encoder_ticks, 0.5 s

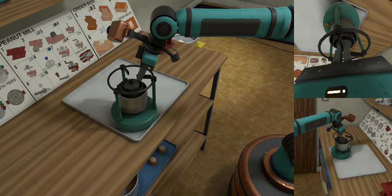R joints -22 6 82 -1 69 2, 751 281 215, 36 13 -93, -34 94 0, 6. Camera 411 921 751, 33 -67 -67, -91 -41 -4
1793,2120,2984,2038,2833,2076,6

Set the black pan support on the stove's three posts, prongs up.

1793,2120,2983,2038,2834,2076,22
